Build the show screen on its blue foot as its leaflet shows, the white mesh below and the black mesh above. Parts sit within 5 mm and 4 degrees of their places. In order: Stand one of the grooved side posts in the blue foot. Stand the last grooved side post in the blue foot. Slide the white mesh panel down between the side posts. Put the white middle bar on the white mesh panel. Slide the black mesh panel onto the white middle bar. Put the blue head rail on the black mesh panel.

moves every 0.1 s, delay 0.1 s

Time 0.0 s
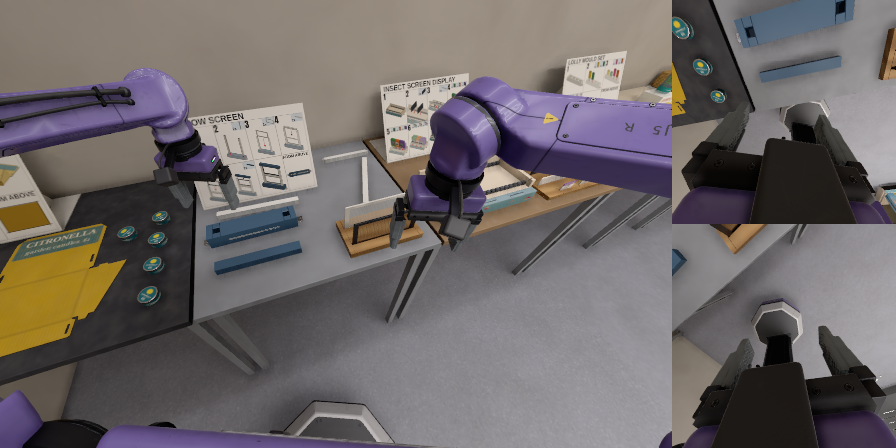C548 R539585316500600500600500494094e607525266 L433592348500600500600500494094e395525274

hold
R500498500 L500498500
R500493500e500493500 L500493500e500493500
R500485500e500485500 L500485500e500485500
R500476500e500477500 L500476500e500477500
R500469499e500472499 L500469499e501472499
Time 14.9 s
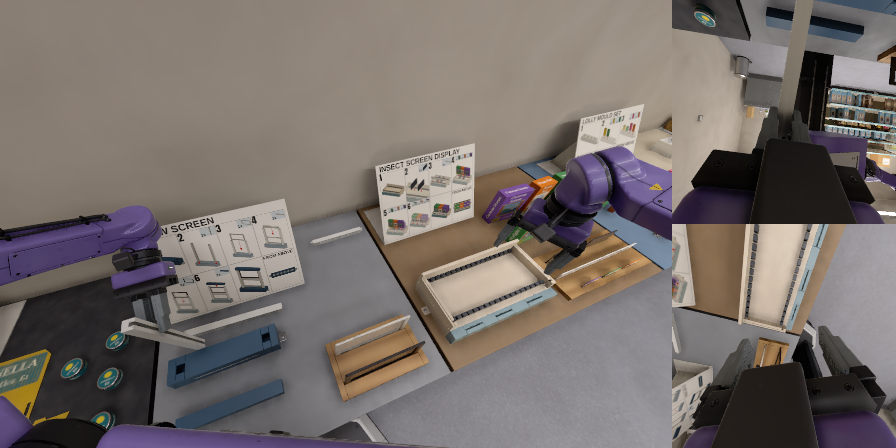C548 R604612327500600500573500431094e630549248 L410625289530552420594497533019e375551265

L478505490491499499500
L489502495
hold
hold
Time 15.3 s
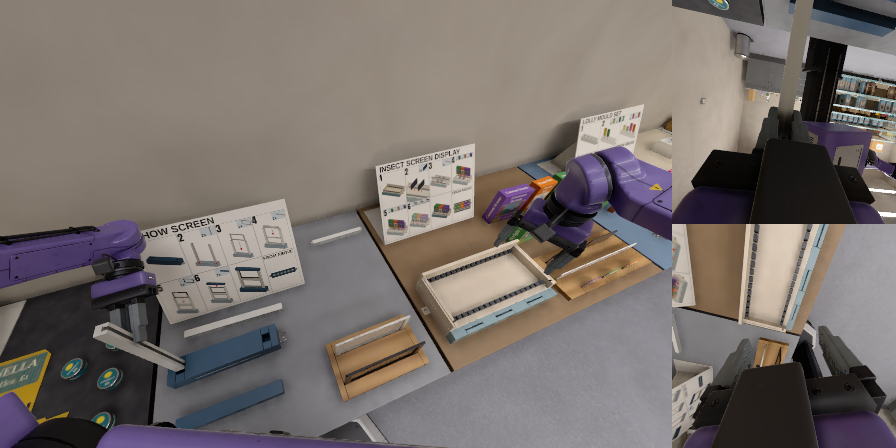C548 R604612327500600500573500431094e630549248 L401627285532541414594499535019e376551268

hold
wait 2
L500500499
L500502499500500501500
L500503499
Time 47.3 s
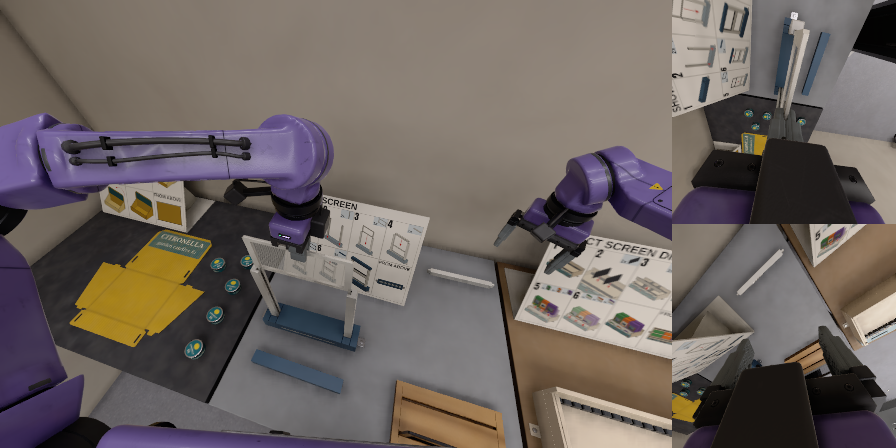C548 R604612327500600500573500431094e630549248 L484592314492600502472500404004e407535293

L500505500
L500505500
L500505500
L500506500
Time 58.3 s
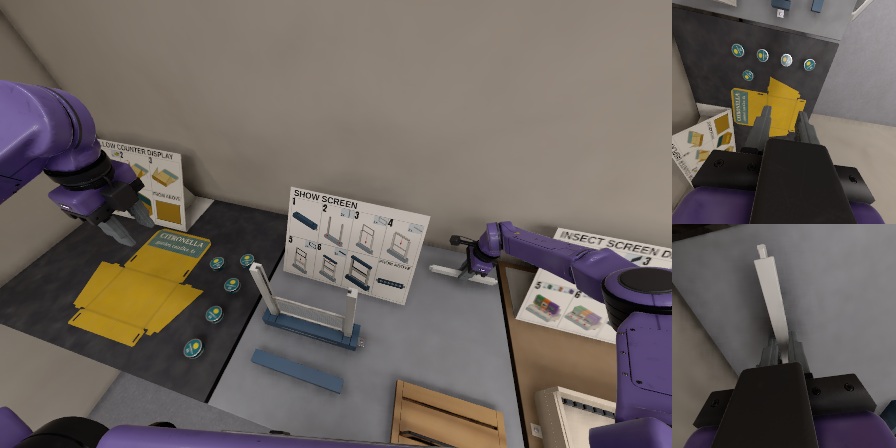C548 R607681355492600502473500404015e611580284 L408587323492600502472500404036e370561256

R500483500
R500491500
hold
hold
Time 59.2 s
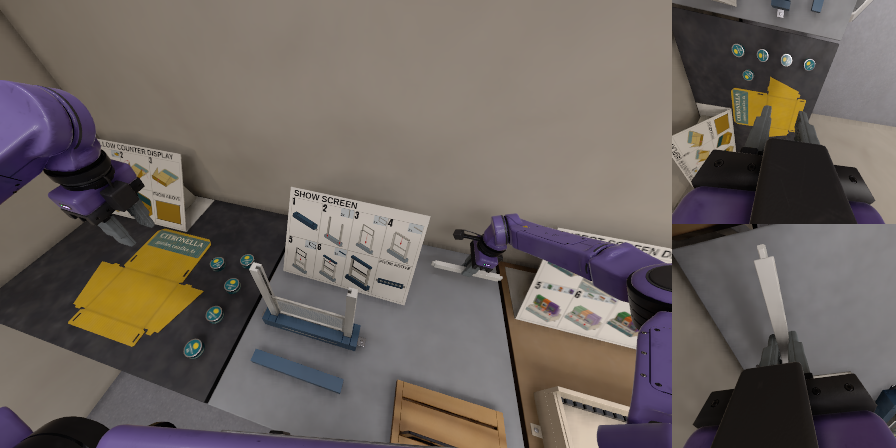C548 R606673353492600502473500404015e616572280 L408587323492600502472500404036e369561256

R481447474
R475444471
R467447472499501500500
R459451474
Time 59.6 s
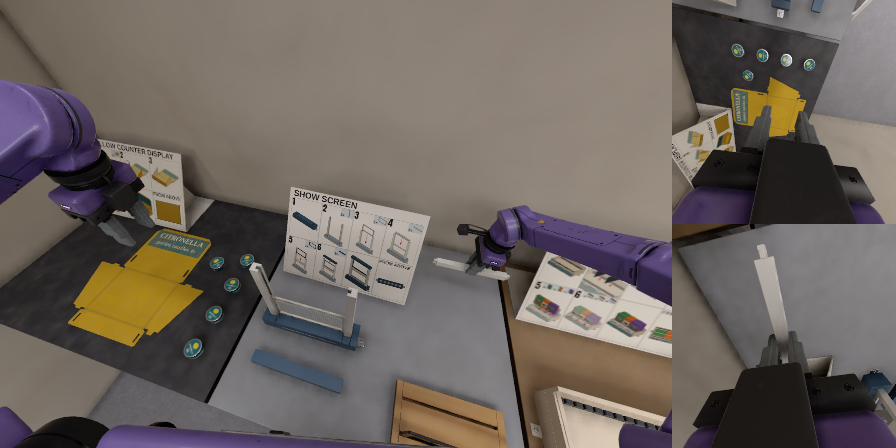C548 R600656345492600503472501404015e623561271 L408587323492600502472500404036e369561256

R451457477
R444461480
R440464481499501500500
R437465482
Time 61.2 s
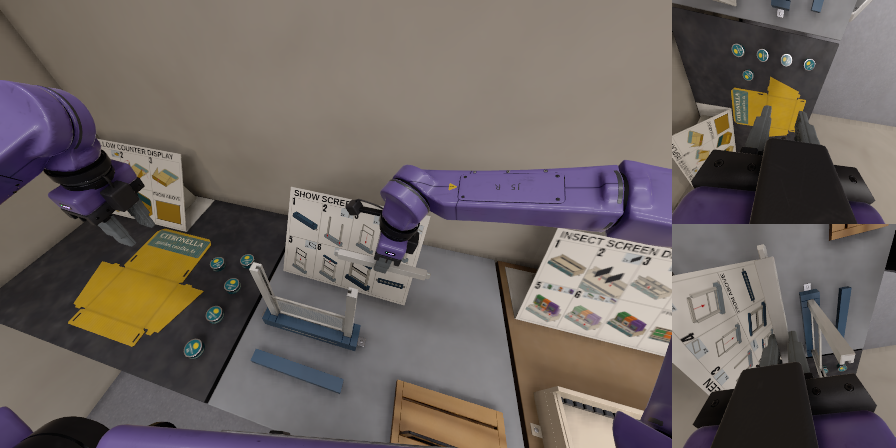C548 R523616324492600502471500404015e599538285 L408587323492600502472500404036e370561256

R432482487500499501500
R434486486
R438492485
R443499484
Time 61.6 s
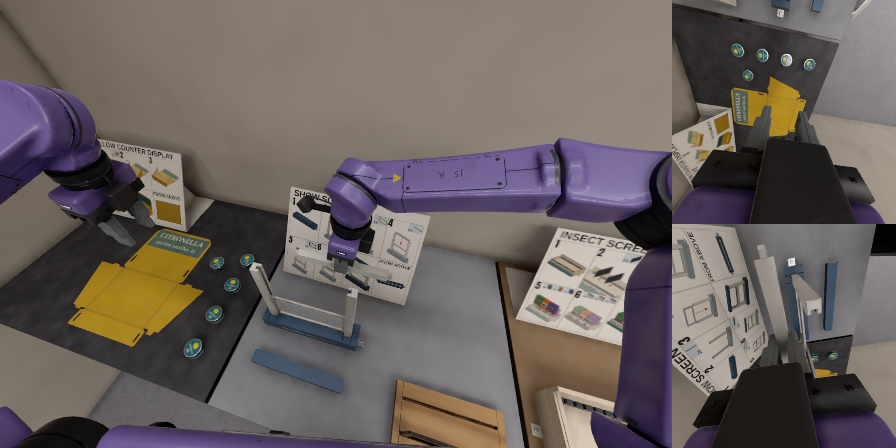C548 R499610319492600502472500404015e578535292 L408587323492600502472500404036e370561256

R454503486
R467504489
R481503493
hold
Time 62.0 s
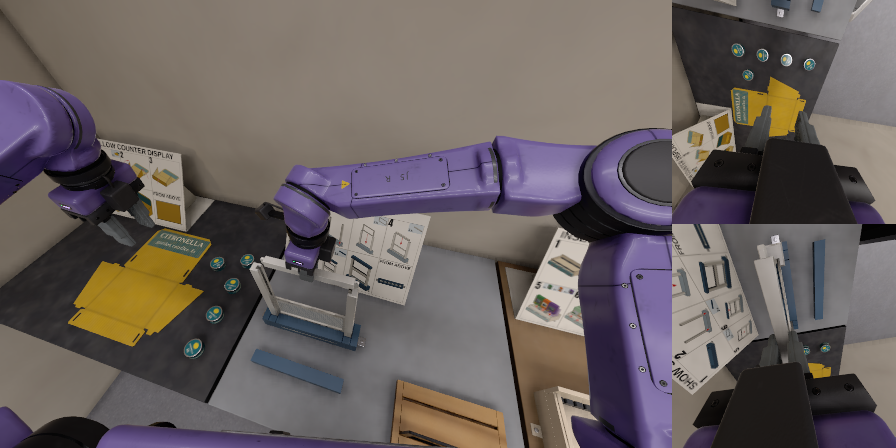C548 R485611315492600502472500404015e568536295 L408587323492600502472500404036e370561256

hold
hold
hold
hold
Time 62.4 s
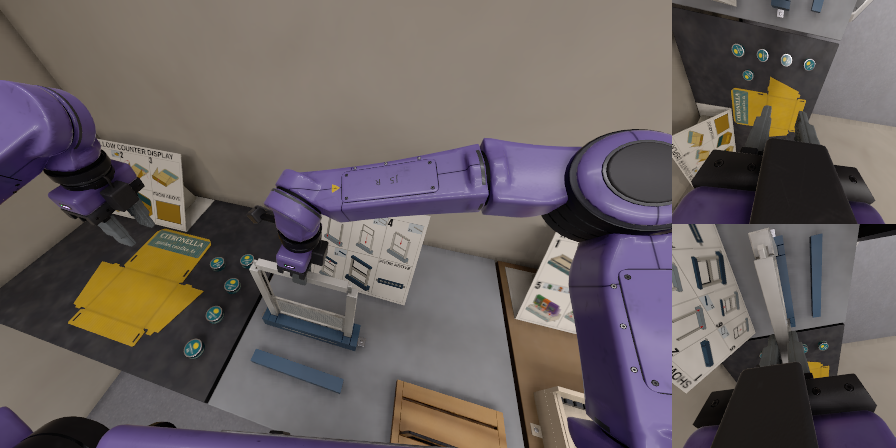C548 R483611314491600502472500404015e567536295 L408587323492600502472500404036e370561256

R500500501
hold
R500501501
R500502501500499500500
R500504501
R500505500
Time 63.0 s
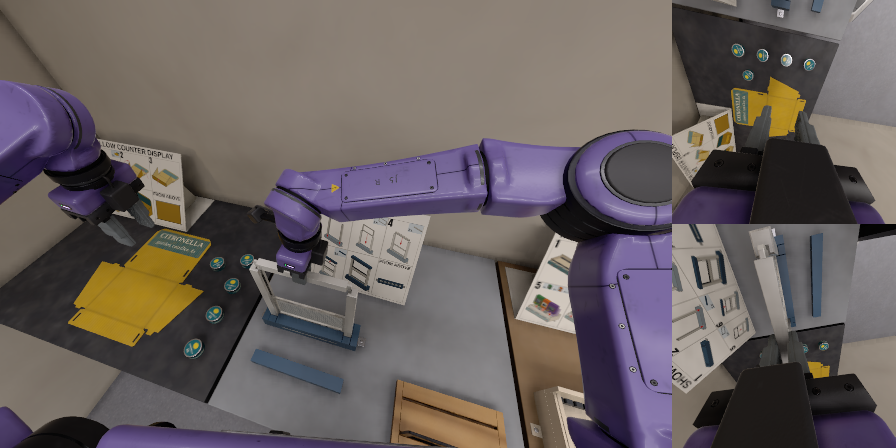C548 R483612315492600502472500404015e567536295 L408587323492600502472500404036e370561256

R500505500e497499500
R500505499
R500505500
R500506500
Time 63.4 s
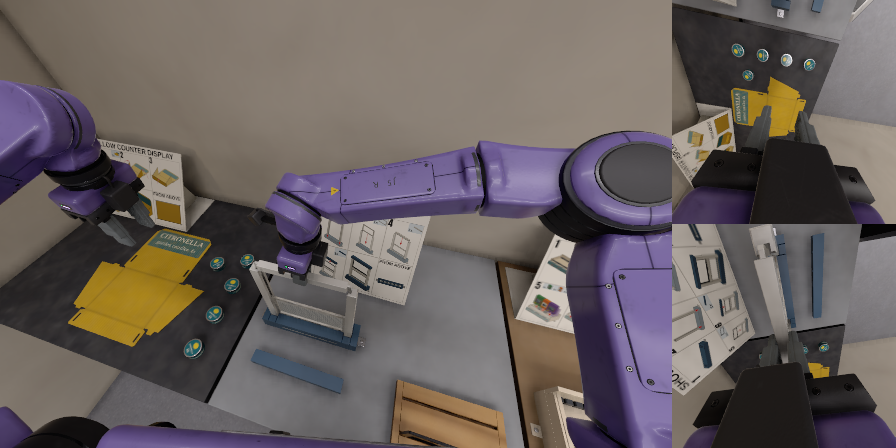C548 R483613315492600502473500404015e567537295 L408587323492600502472500404036e370561256

R500506500
R500507500
hold
hold
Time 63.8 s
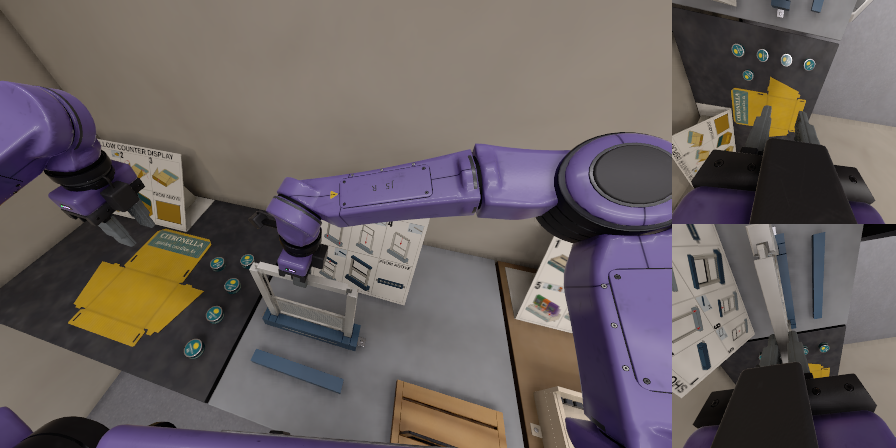C548 R483615315492600502473500404015e566537296 L408587323492600502472500404036e370561256

hold
hold
R501505500
R501510500
R500521500
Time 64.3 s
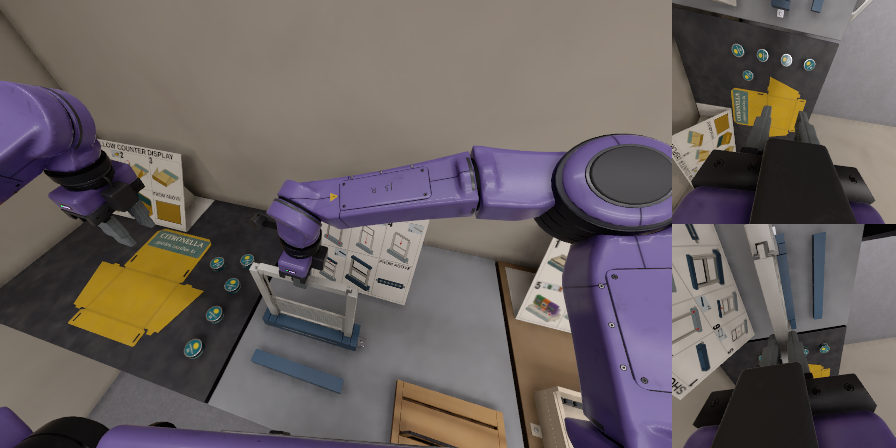C548 R483617315492600502473500404015e566538296 L408587323492600502472500404036e370561256

R500530500
R500540499
R500546500
R500549499
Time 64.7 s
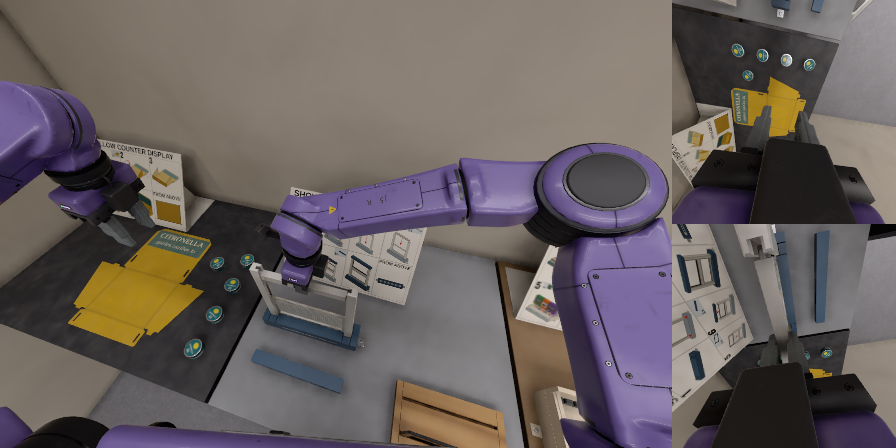C548 R483625315492600502473500404015e565542298 L408587323492600502472500404036e370561256

R501548500
R501543500
R500535500
R500526499
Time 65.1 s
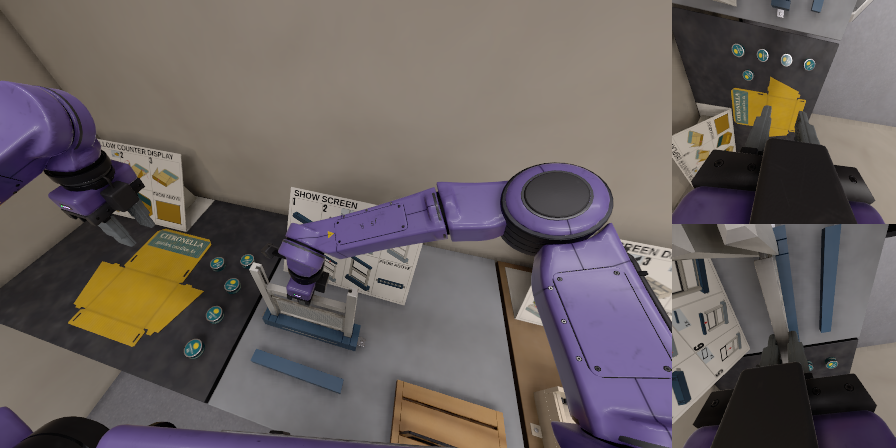C548 R483642315492600502473500404015e562551301 L408587323492600502472500404036e370561256

R500517499
R501510500
R500506500
R500504500
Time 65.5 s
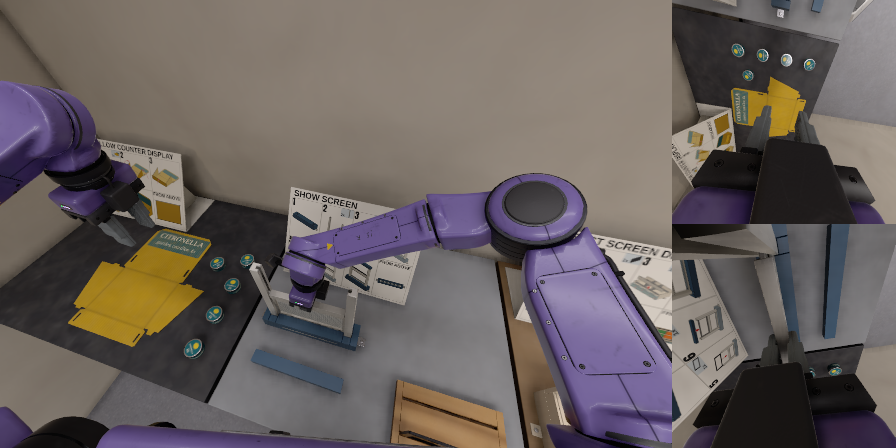C548 R483648315492600502473500404015e561554302 L408587323492600502472500404036e370561256

R500503500
hold
hold
R500501500500500500531
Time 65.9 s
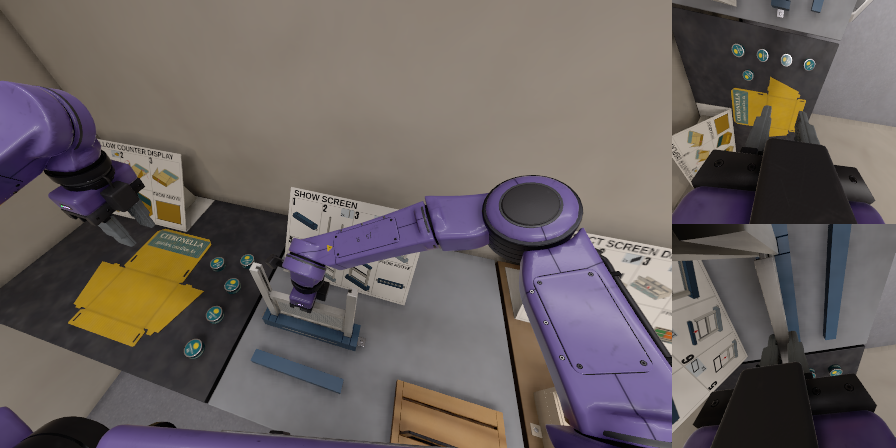C548 R483649315492600502473500404015e561554302 L408587323492600502472500404036e370561256

R500500500
hold
hold
hold
hold
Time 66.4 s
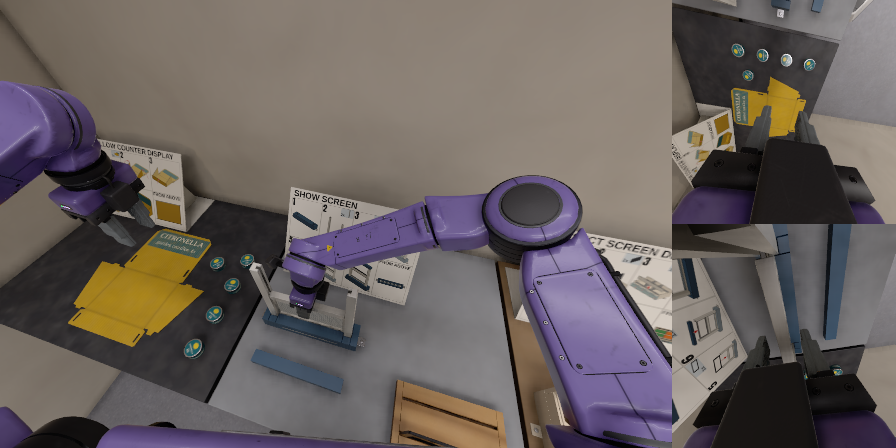C548 R483649315492600502473500404046e561554302 L408587323492600502472500404036e370561256

R500499500
R500496500
R500492500
R500482499
R501474499
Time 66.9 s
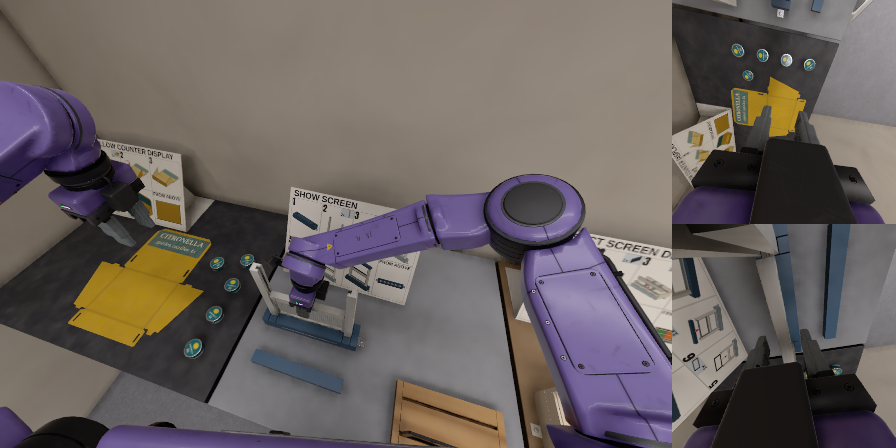C548 R483646315492600502473500404046e561553302 L408587323492600502472500404036e370561256

R501473500
R501478500
R500487499
hold
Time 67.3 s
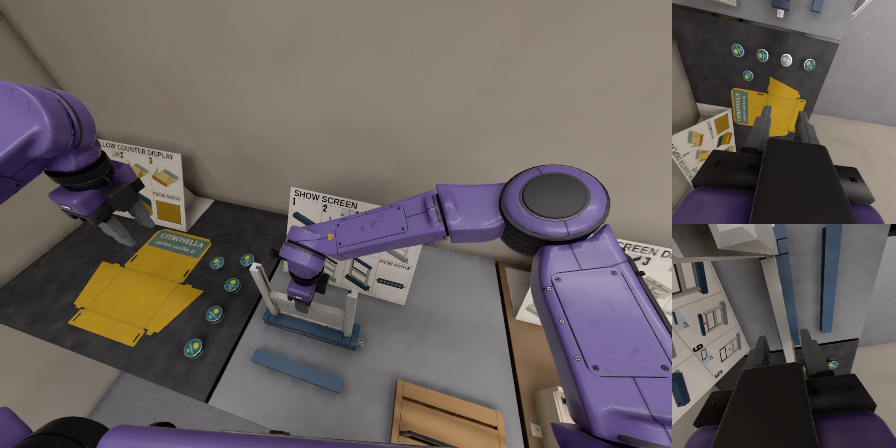C548 R483639315491600502473500404046e563549301 L408587323492600502472500404036e370561256

hold
hold
hold
R500492500
R500482500
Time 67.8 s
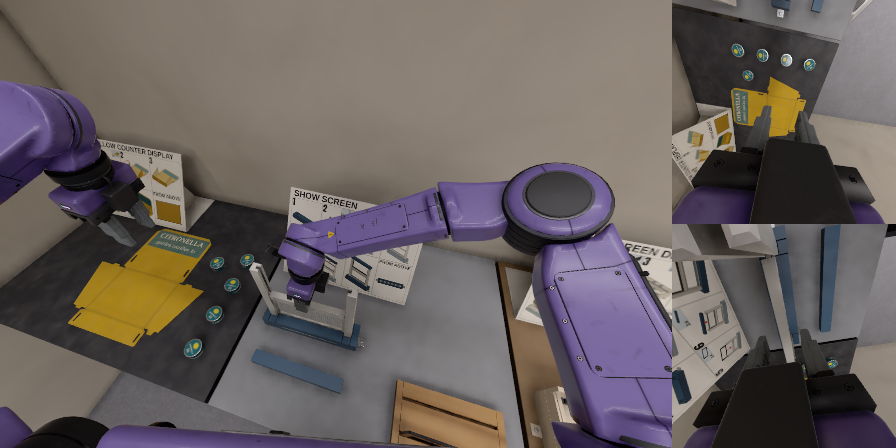C548 R483638315492600502473500404046e563549300 L408587323492600502472500404036e370561256

R500465501e504479492
R500449500e507472489
R500437500
R500430499
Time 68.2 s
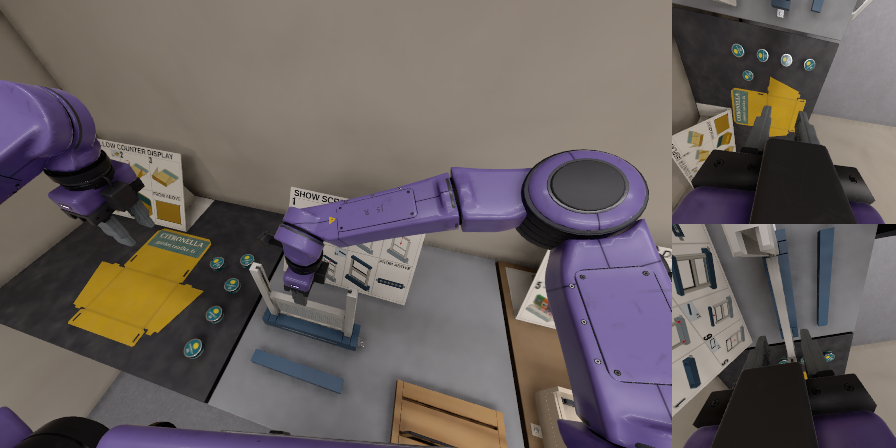C548 R483626315491600502473500404046e564543298 L408587323492600502472500404036e370561256

R500428499
R501427499
R504431499
R510436499
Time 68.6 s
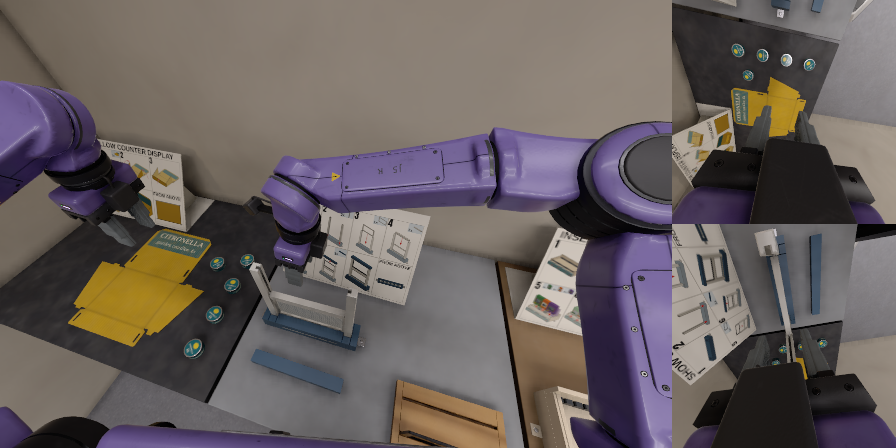C548 R483601315491600503473500404046e568531292 L408587323492600502472500404036e370561256

R521448499
R534460499
R549476498
R561488498
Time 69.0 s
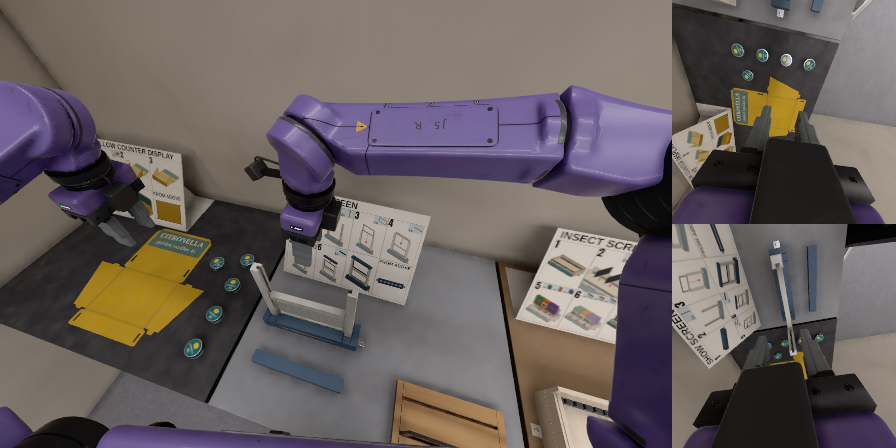C548 R492586315491600503473500404046e577526287 L408587323492600502472500404036e370561256

R569496498
R573500498
R574502498
R574503497
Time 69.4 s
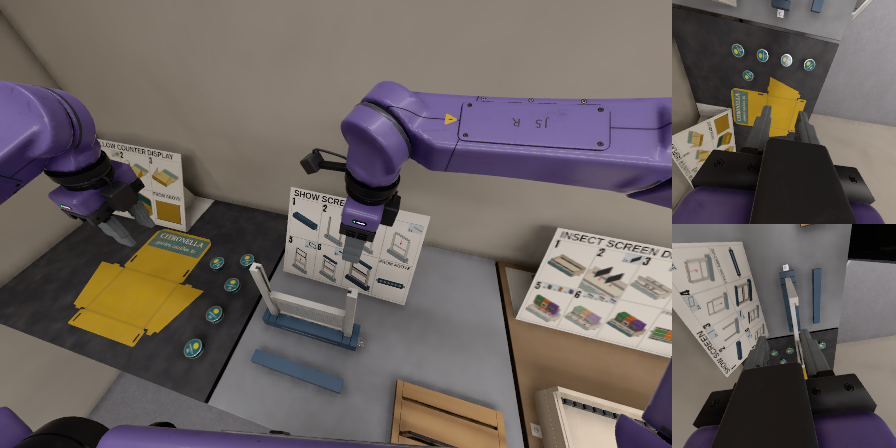C548 R512585314491600503473500404046e592527281 L408587323492600502472500404036e369561256

R574503497
R574503497
R574502497
R574503497
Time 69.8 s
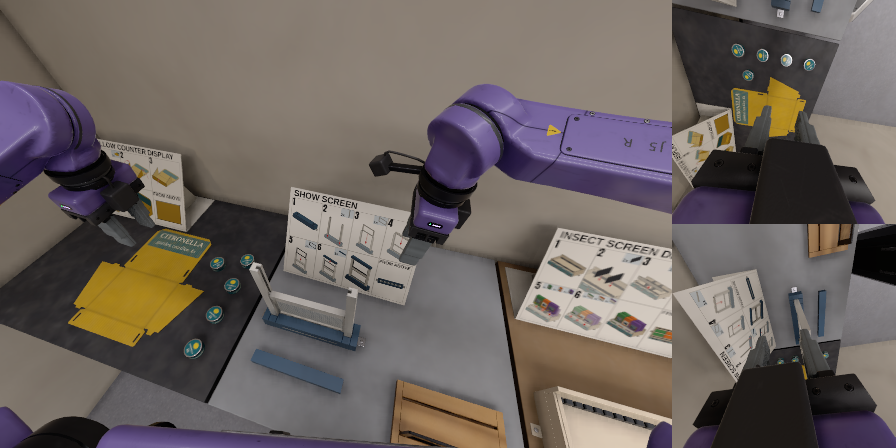C548 R536585313491600503473500404046e610532270 L408587323492600502472500404036e370561256

R574502497
R574503498
R574503498
R574503498
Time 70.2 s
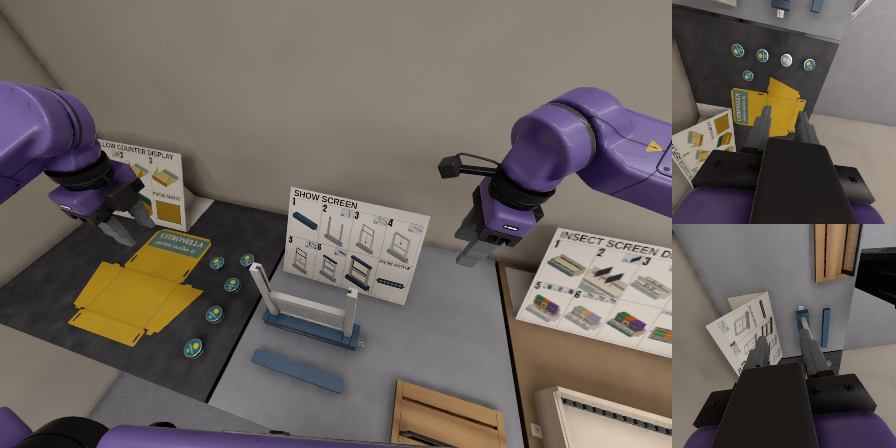C548 R562586313491600503473500404046e626542252 L408587323492600502472500404036e370561256

R575502498
R574502498
R572503498
R568503498
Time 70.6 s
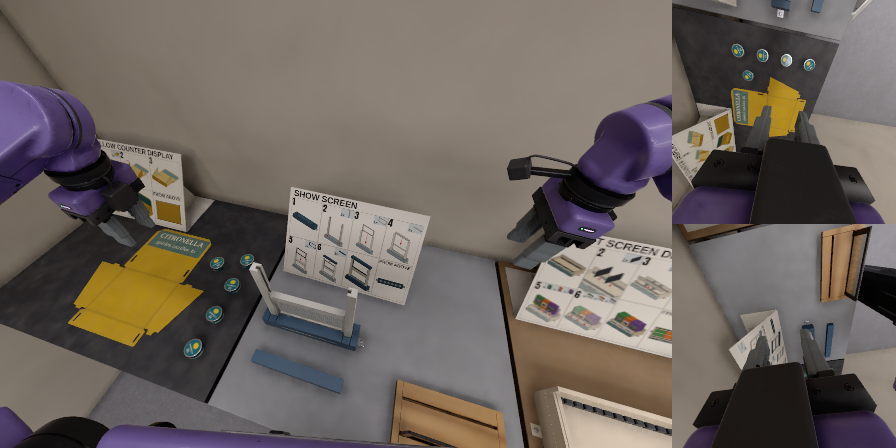C548 R583586312490599503473500404046e631551243 L408587323492600502472500404036e369561256

R555503498e507528485
R541502498e504521492
R524502499
hold
